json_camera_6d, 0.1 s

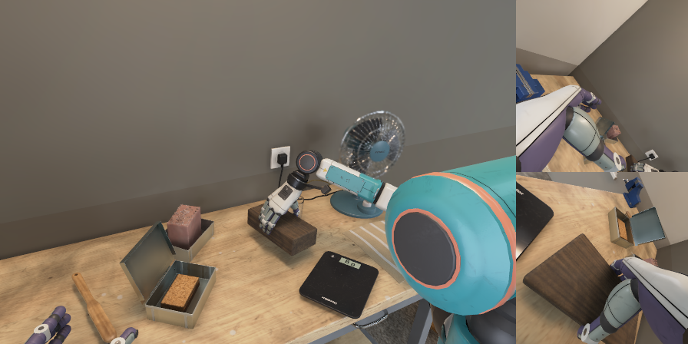R 77 162 1096, -2 74 67, -79 40 -47, 93, tips 18 -8 122, 21 109 115, 4 109 119, -12 111 117, -28 104 97. L -215 199 442, 35 -36 86, 93 8 -35, 93, tips 15 10 122, 21 -103 119, 4 -105 123, -13 -106 119, -28 -101 98. Camera 703, 3 -90 -43
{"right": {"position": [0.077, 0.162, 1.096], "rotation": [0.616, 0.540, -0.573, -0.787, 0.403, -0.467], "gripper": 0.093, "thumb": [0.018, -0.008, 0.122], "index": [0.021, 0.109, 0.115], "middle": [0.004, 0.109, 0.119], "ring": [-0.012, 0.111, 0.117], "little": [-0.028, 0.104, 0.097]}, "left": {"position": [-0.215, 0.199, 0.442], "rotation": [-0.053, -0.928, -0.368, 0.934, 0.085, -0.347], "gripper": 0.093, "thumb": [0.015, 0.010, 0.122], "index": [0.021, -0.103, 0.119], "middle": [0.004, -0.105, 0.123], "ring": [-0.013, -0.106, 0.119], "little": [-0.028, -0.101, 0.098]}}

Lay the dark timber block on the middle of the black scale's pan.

{"right": {"position": [0.105, 0.171, 1.058], "rotation": [0.661, 0.524, -0.537, -0.749, 0.424, -0.509], "gripper": 0.087, "thumb": [0.012, 0.026, 0.122], "index": [0.021, 0.088, 0.119], "middle": [0.004, 0.100, 0.121], "ring": [-0.011, 0.104, 0.120], "little": [-0.028, 0.104, 0.097]}, "left": {"position": [-0.215, 0.199, 0.442], "rotation": [-0.053, -0.928, -0.369, 0.935, 0.084, -0.346], "gripper": 0.093, "thumb": [0.015, 0.010, 0.122], "index": [0.021, -0.103, 0.119], "middle": [0.004, -0.105, 0.123], "ring": [-0.013, -0.106, 0.119], "little": [-0.028, -0.101, 0.098]}}
